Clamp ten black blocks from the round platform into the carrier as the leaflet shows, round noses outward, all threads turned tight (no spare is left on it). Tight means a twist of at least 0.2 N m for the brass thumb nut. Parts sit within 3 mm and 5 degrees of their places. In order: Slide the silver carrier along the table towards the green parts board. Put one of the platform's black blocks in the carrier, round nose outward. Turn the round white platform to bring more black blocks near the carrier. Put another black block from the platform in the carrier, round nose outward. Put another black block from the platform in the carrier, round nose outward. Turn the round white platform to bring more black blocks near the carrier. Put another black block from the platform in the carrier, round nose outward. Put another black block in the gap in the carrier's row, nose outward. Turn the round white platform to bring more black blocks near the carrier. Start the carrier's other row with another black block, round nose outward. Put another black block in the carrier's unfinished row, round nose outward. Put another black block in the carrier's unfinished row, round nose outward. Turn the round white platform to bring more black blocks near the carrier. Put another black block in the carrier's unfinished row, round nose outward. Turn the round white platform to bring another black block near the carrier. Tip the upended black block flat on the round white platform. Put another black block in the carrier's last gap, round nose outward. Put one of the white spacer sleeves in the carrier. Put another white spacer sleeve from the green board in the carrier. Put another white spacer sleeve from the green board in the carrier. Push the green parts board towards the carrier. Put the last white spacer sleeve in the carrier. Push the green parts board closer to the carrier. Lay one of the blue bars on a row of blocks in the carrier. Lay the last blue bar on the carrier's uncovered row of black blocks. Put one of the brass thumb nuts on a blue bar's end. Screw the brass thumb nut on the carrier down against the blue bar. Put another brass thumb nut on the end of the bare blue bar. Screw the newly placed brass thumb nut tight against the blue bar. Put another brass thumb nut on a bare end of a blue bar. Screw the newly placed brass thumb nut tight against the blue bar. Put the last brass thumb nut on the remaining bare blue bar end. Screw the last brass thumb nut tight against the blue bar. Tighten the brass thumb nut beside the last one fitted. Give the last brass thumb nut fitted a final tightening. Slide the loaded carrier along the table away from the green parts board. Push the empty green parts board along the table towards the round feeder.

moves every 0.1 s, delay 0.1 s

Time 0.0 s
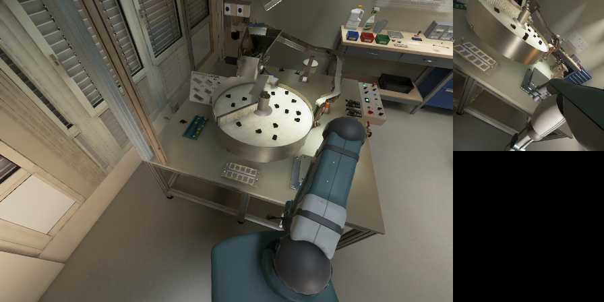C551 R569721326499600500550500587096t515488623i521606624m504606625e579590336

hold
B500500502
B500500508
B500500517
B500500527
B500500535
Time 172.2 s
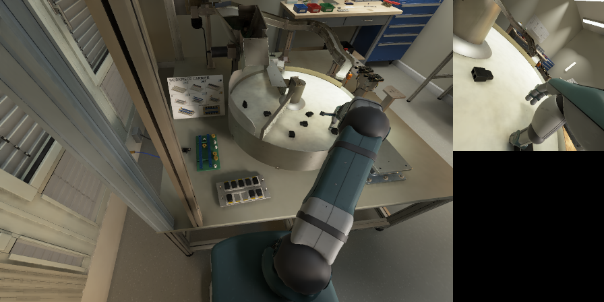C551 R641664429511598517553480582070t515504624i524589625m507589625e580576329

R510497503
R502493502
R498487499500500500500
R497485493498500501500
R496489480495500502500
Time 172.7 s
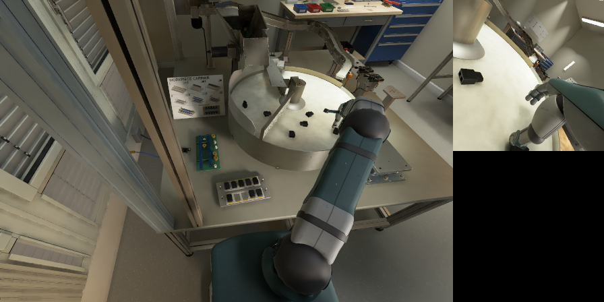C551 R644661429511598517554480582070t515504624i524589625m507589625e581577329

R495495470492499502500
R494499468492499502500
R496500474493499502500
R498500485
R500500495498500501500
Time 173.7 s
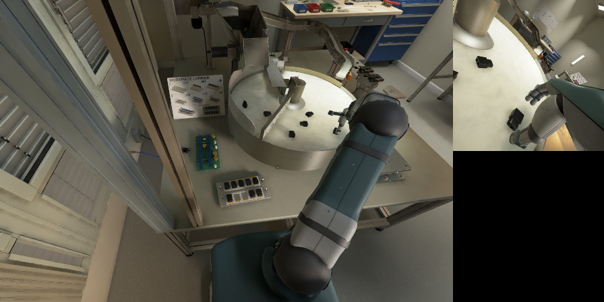C551 R641659415507600504554492584065t515506624i524586625m507587625e580567323

R502518500t500504500i500495500m500495500
R500515500t500503500m500495500
R500508500i500498500m500499500
Ri500499500m500498500
R500501500t500502500i500498500m500498500
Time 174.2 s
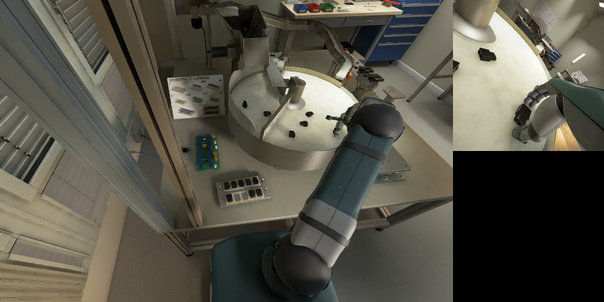C551 R642666415507600504555493583052t515513624i524580625m507581625e581571325

Rt500499500i500500501m499500500
Rt500504500i500498500m500498500
Rt500510500i500490500m500490500
Rt500512500i500488500m500488500
Rt500507500i500493500m500492500
Rt500503499i500499499m500500499
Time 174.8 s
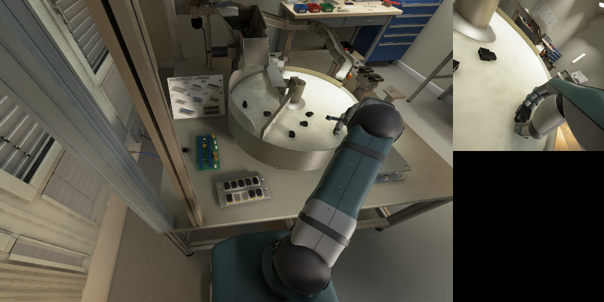C551 R642666415507600504555493583035t515521625i524571626m506571626e581571325

Rt501508498i500499499m500499499
R500499500t501511498i499497499m500498499
R500492500t501509498
R500485500t500509498i499494499m500495499
R500482499i500493499
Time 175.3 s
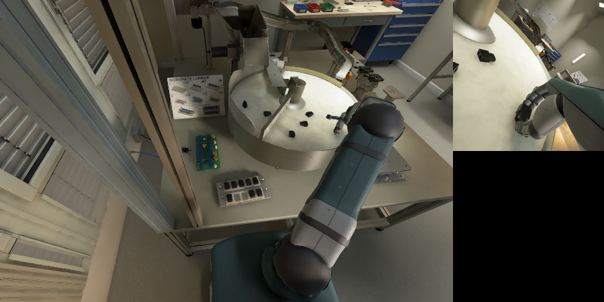C551 R641664415507600504555493583034t515523624i523572625m506572625e581570324

R500483500
R500490500
hold
hold
hold
R489498494
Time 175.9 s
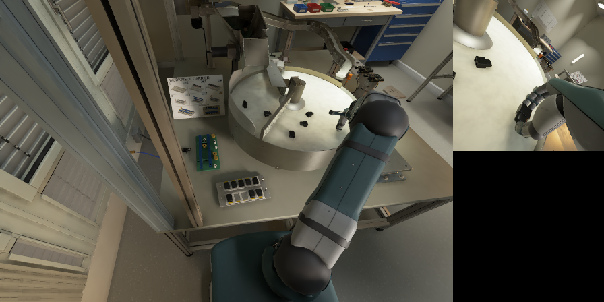C551 R642659415507600504555493583034t515522624i524571625m507572625e580567323

R477497487500499500500t502510498i499495499
R464496480500497500500
R456496476499496500500
R452495475499495501500
R450495474499495501500
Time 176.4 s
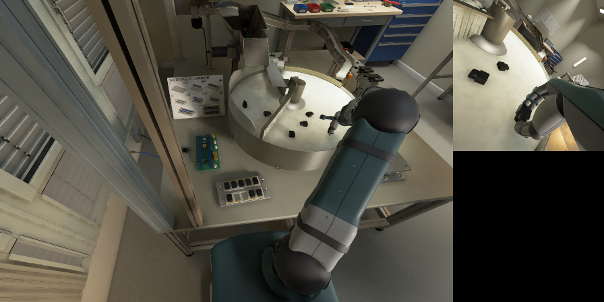C551 R625657406506600505551493586034t516523624i524571625m507571625e573557318

R450495474499495501500
R450495474499494501500
R449496474499494501500
R449496474498493501500
R449496474498493501500
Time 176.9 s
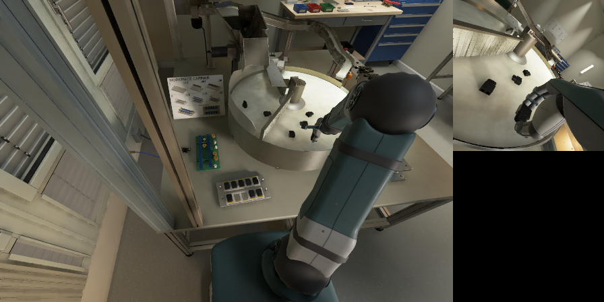C551 R599654392505600505542493591034t516523624i524571625m507571625e560543307

R449498475499493501500
R449502475499492501500
R450507475498491501500
R451513476498491501500
R452519477499491501500
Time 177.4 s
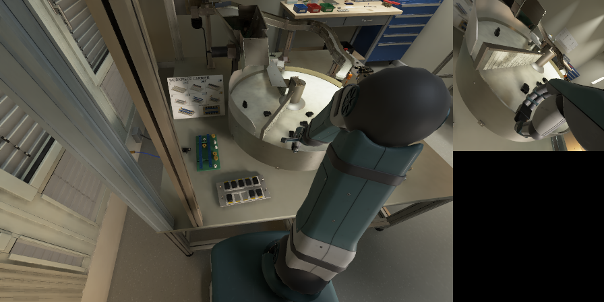C551 R574655379505600504528495596034t516523624i524571625m507571625e550536297

R454526478499491501500
R456531479499491501500
R459536481499491501500
R462539482499491500500
R465542483500491500500
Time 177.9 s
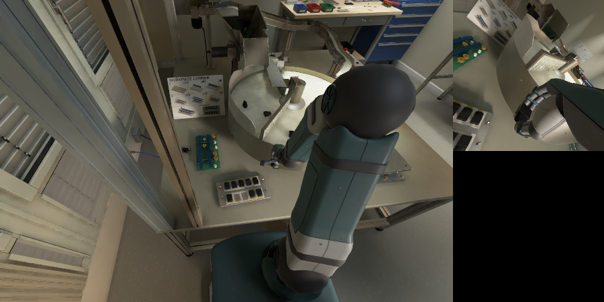C551 R552671368503600503512497599034t516523624i524571625m507571625e545537301

R467543484500491500500
R467544484499491501500t500510498
R467544483499491501500
R467544484500491501500
R468544484500491501500
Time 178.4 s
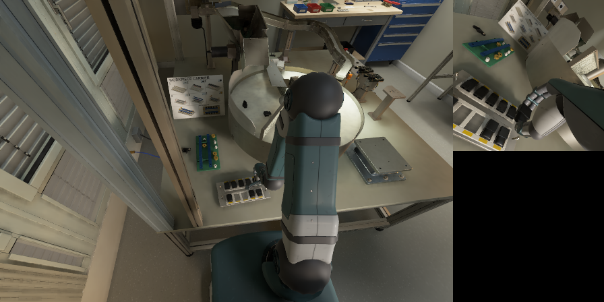C551 R535694359503600503496498600034t515523624i524571625m507571625e539552323

R471543485500491500500
R475540487500492500500
R484533492
R492525496500498501500
R497514499
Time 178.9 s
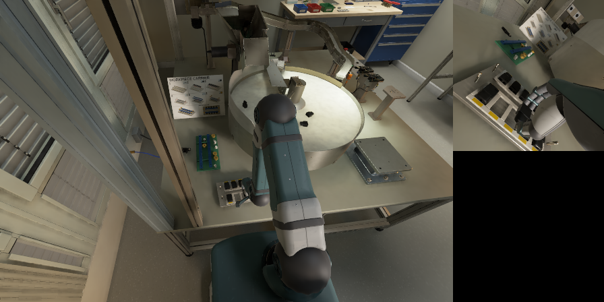C551 R524714353502600503483498599034t515523624i524571625m507571625e529574340

hold
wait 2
R500500500
R499502500500499500500
R499504500
R499505500
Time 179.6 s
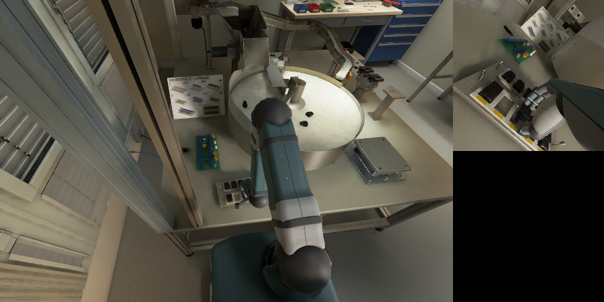C551 R523717353502600503483498598034t515523624i524571625m507571625e528579342

R500504500
R501503500
R502502500
R502501501500500500500
R502501501
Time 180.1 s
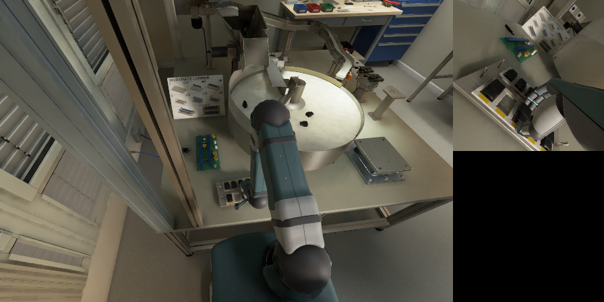C551 R523719353502600503482498598034t515523624i524571625m507572625e528581343

hold
R501501501500500500500
R500501501
R500501500
hold
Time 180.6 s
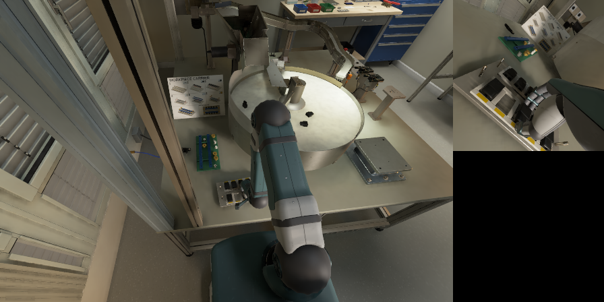C551 R523719353503600503483498598034t515522624i524571625m507571625e528581343

R500501500
hold
hold
Rt501505499i500497499m500498499
R500500500t501500500i500500501m500499500
Rt500498500i500502500m500502500
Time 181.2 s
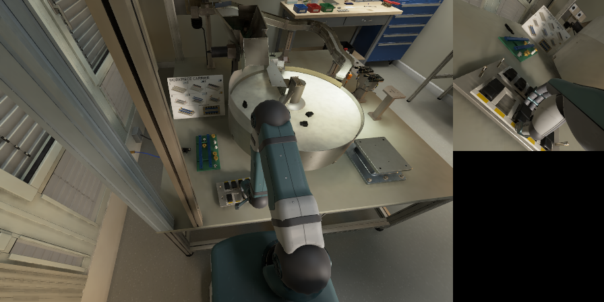C551 R523719353503600503483498598034t515522624i524571625m507572625e528581343

R500497500t500496500i500504500m500504500
R501487500t500489500i500511499m500511500
R503475502501501500500t500483500i500517500m500517500
R510464507502503500500t500486500i500513500m500513500
R517457513503506501500t500492500
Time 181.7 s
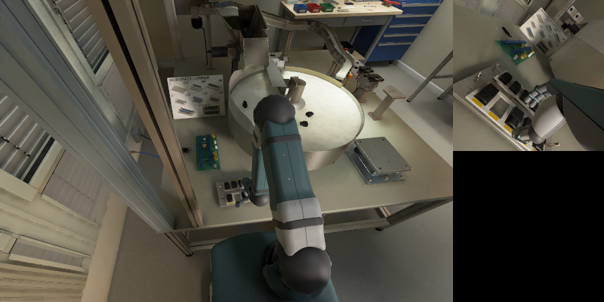C551 R524712354503600504484497599061t515509624i524585625m507585625e529575340

R522454516503508501500
R524453517503508501500
R525453518504508500500
R525454518504507500500
R525454518503507500500
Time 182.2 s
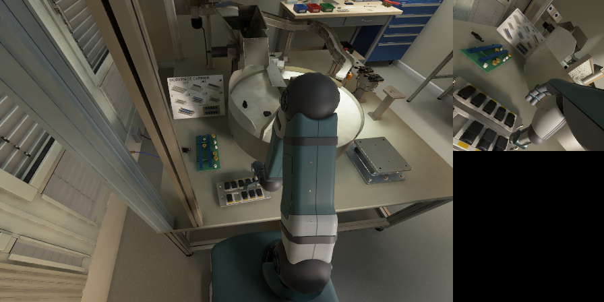C551 R536687363502599510497490599070t515504624i524589625m507589625e538552323

R525454518503507500500
R525454518504507500500
R525454518504507500500
R525454518504506500500
R526454518504506499500
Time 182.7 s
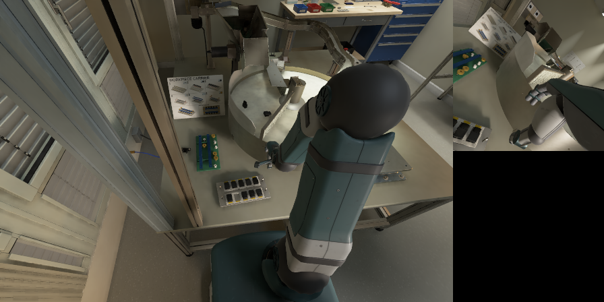C551 R548663373503599516510484598070t515504624i524589625m507589625e542537301

R526456521504506499500
R527461525505506500500
R527477534506505499500
R526494541506504499500
R523512545506503499500
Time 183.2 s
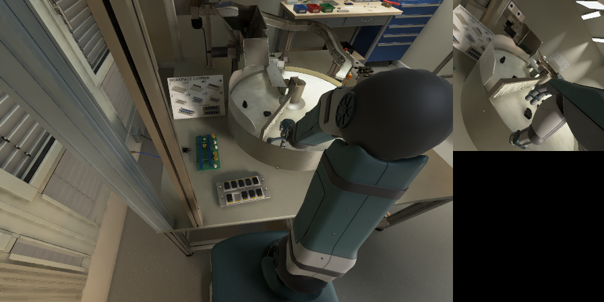C551 R562645387506597524519475595070t515504624i524589625m507589625e544533290

R519524544506503499500
R514529538506502499500
R511529531505501499500
R506528518504501500500
R503527507
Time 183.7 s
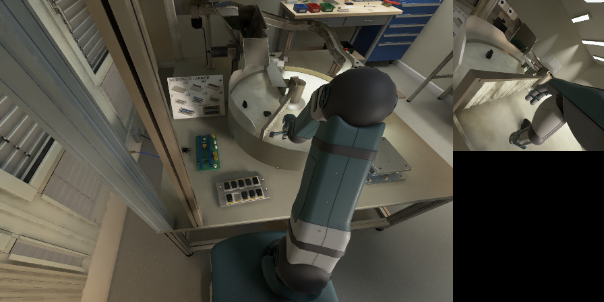C551 R570657407508594532523467592070t515504624i524589625m507589625e550544311

R502523500
R504518498
R514510495500503500500
R526509492500505500500
R539508490500507499500t496497500
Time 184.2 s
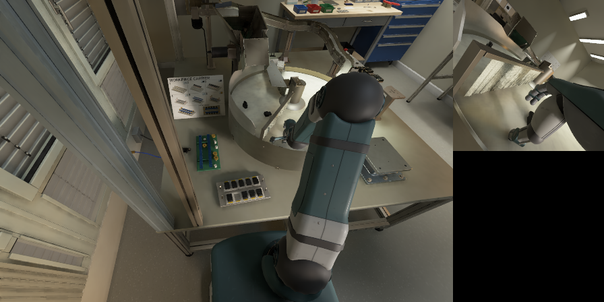C551 R575664407509594533526466590067t519507624i524589625m507589625e553549319

R547508489501509499500t494497500
R551508491501510499500
R553508493501510499500t494498500
R554509496501509498500
R554509498501509498500t497498501
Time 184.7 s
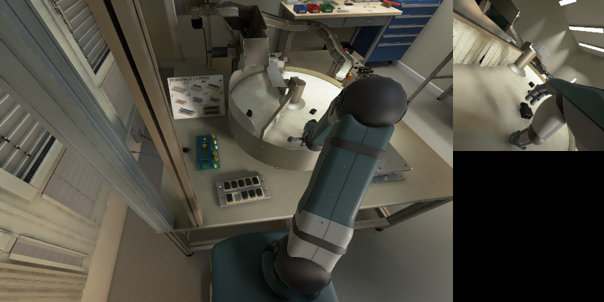C551 R598663402513594530541467585070t514504624i524589625m507589625e562550317

R554509500501509499500
R553509503501508499500
R553509507501507499500t501497500
R552509510501507499500t502496500
R552509512502506499500t503496500
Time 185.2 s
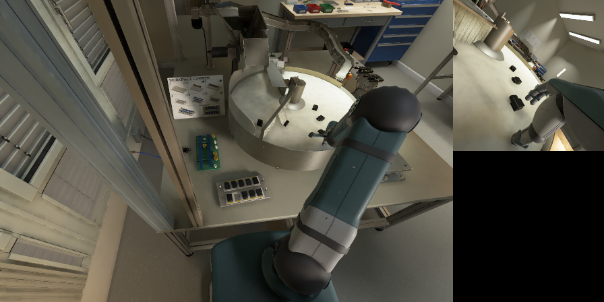C551 R625663404518595527552467579069t511505625i524589625m507589625e572555317

R550509515502505498500
R545509516501504499500t503497500
R537509516501503499500t503497500
R525506511t504497499
R513501505502501499500
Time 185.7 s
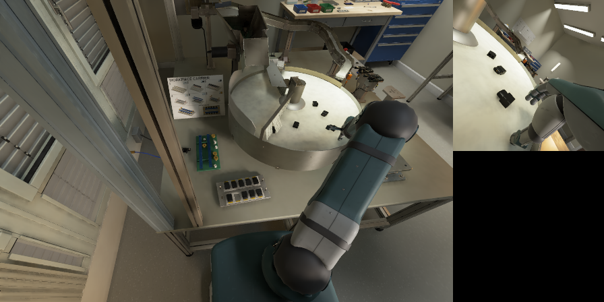C551 R647663411520594526558467575069t514505625i524589625m507589625e581565321

R505489502t503496499
R500477501
R489474499501499499500t500501500
R476480497500497499500t499502501
R464490493500496500500t499503501
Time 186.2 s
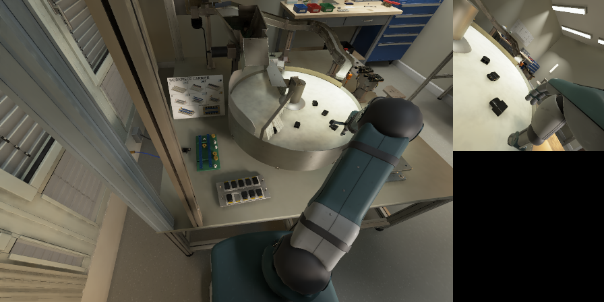C551 R646655411521594527557466574072t517502624i524589625m507589625e580562319

R456498489500495500500
R450502486500494500500t499501500
R447503485500494500500
R447504485500494501500
R450505486499494501500
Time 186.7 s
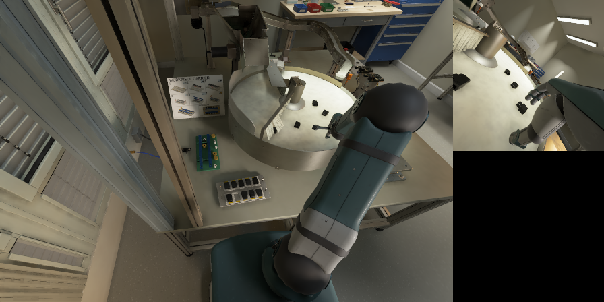C551 R622654405519594530550465579070t515504625i524589625m507589625e570552314

R460509489499494500500
R471514493500496500500
R484520497500498501500
R494523500
R502519501
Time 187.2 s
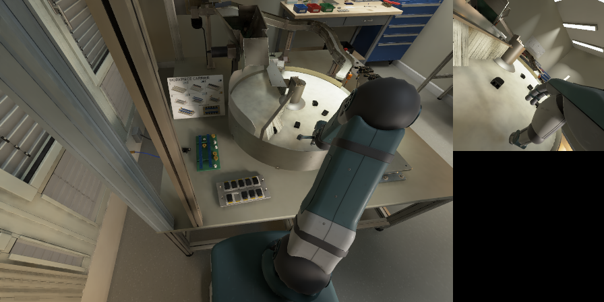C551 R606661400516594531544465583070t515504624i524589625m507589625e564549313

R508512501500501500500
R521509501500503500500
R535509504500505500500
R546509507500507500500
R551509509501507499500
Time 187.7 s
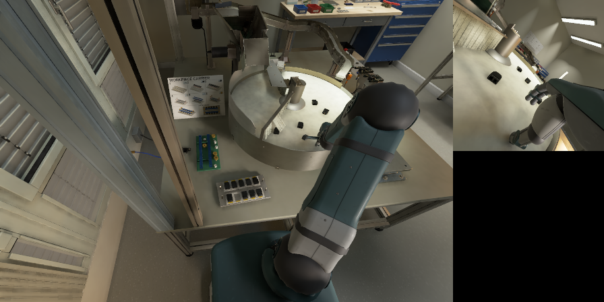C551 R616663402517594529549467581070t515504624i524589625m507589625e569553317

R552509512501506498500
R552509514501506499500
R551509517502505499500
R547508518502505499500t503498501
R530508512t504498501
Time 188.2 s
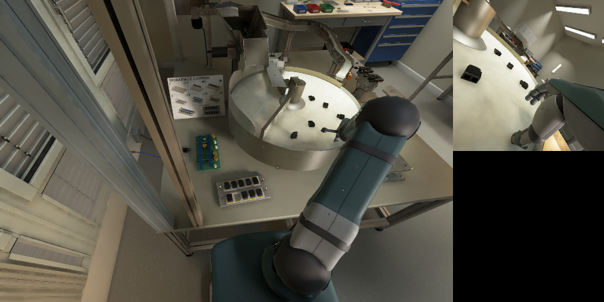C551 R642664409520594526557467575068t512506624i524589625m507589625e579562320

Rt504496500
R502508500t505494500
Rt506493500
R501508500501500499500t506492500
Rt506491500
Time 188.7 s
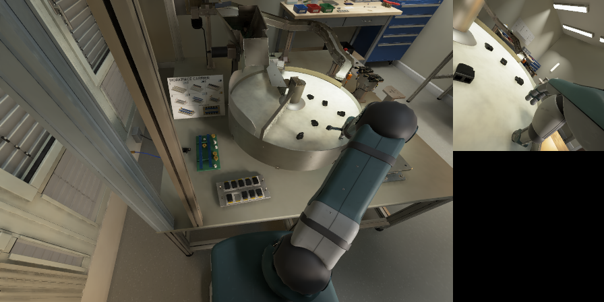C551 R647664411520594527558466574066t513508624i524589625m507589625e582566321

Rt506491500
Rt507490500
hold
Rt507490499
hold
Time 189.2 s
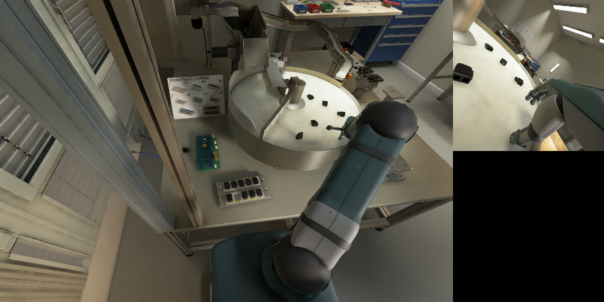C551 R647663411521594527558466574069t515505625i524589625m507589625e582566321

hold
hold
hold
R504509502t506495500
R520509512501501499500
R536509523501502499500t505497500
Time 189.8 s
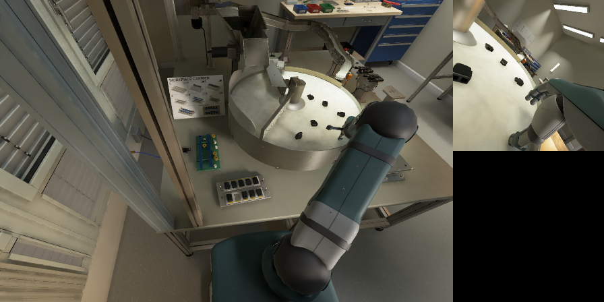C551 R647663411521594526558467575073t516501624i524589625m507589625e582566321

R544510531501503499500t503503500
R544510533t504505501
R539510534502502499500t505505501
R535509534t505504501
R528509529t505504501
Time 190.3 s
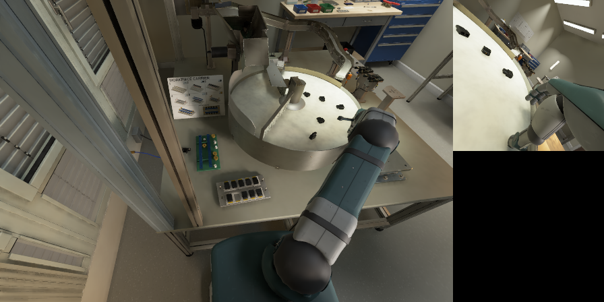C551 R667663425521595524560468573074t515500624i524589625m507589625e590586328

R520508522t505504500
R511500512t505501500
R505490505
R503480502t501498500
R502475500t497498500
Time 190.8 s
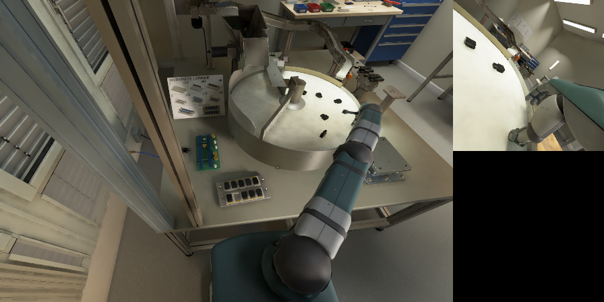C551 R674662434521595525560467573068t519506625i524589625m507589625e593609330

R502484499t496499500
R501494500
hold
hold
R491498497500499500500
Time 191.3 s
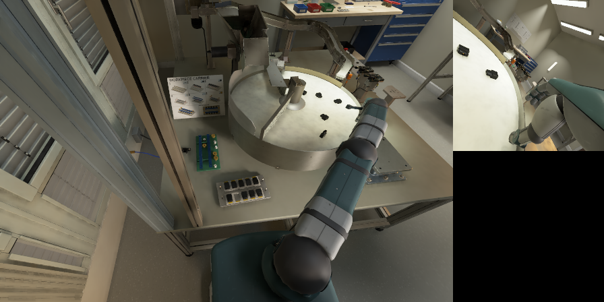C551 R675656434522594526560466572069t516505625i524589625m507589625e593605330

R480497493499499501500
R467493488498498502500
R459492485497497502500
R455492484496496502500
R454492484496496503500
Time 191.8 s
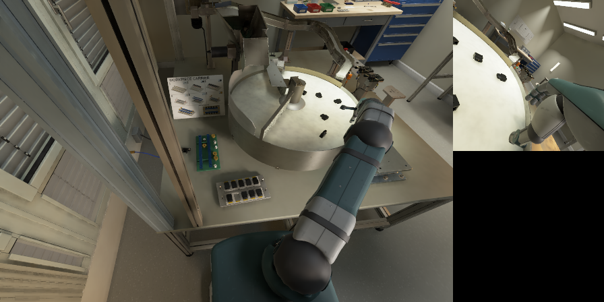C551 R663653430520595525558468575069t516505625i524589625m507589625e587583328

R453492484496496503500
R453492484496496503500
R454493485496495503500
R458493486496496503500
R466494489496496502500
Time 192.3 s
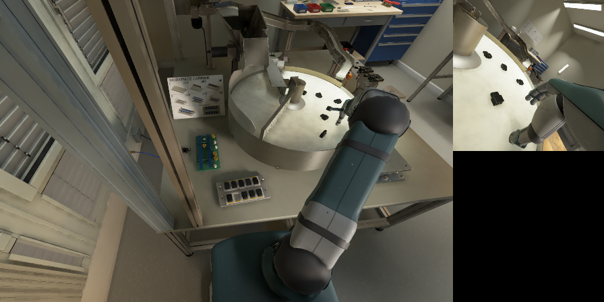C551 R639649421514597521554475581069t516505625i524589625m507589625e576562321

R476496493497497502500
R487498497
hold
hold
hold
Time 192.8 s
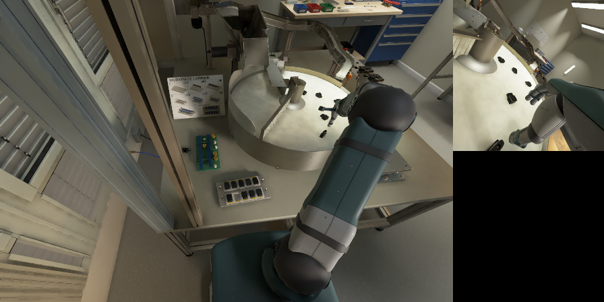C551 R628647418511598518551479583069t516505625i524589625m507589625e571556318

R505507493500501500500
R511514485500503500500
R512519484500503500500
R508521489500502500500
R503520497
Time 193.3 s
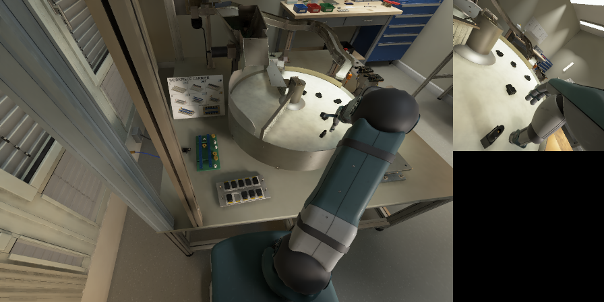C551 R631653413512598517554479582069t516505625i524589625m507589625e573557318

R498517502
R495510506500499500500
R493503508500498500500
R492501508500498500500
R493500509500498500500
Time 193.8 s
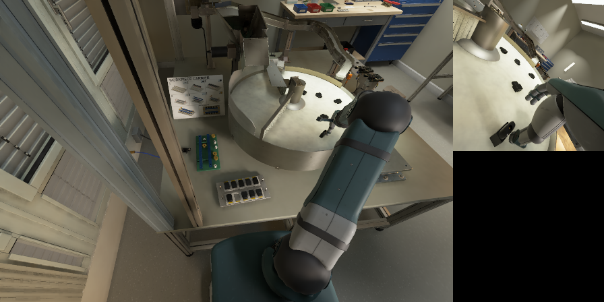C551 R629659415511598518553479582069t516505625i524589625m507589625e574560320

R493500509500498500500
R492499509500498500500
R492497508
R494494507500499500500
R497489504
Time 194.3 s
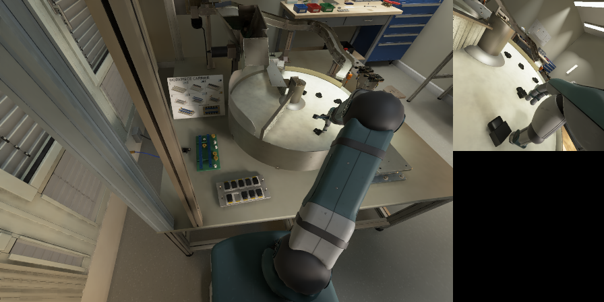C551 R626658419511598518550479584069t515505625i524589625m507589625e573561322

R498485502
R499489500
R499496500
R500500500500500500500
hold
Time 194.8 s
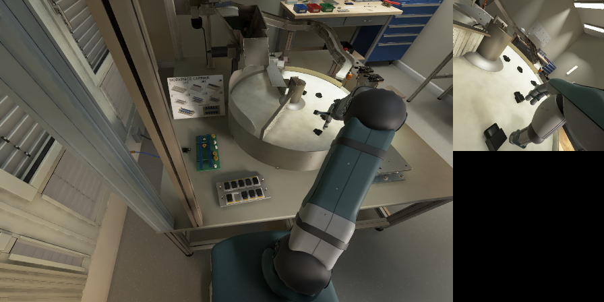C551 R625654420510598518550479584069t515505625i524589625m507589625e572559321

R499501499
R492506496500499500500
R485512493500498500500
R485517492
R489520494500499500500
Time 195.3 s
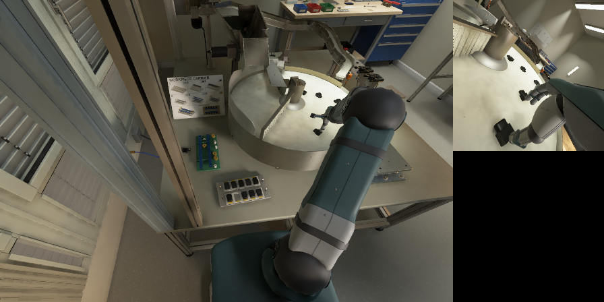C551 R621657418510598518548479585069t515505625i524589625m507589625e571558321

R497518499
R504513502
R511506503500501500500
R515501503500502500500
R517500504500502500500
